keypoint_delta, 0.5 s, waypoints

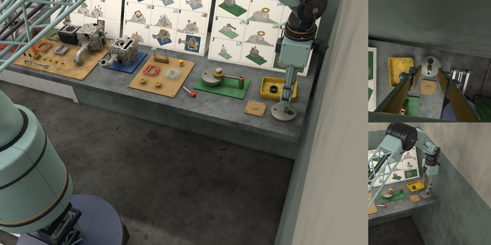R 296 806 856, 0 100 0, -38 0 -93, 54. Camera 906, -5 73 68, 100 7 0

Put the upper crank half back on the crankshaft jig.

R499558502493500477509500518
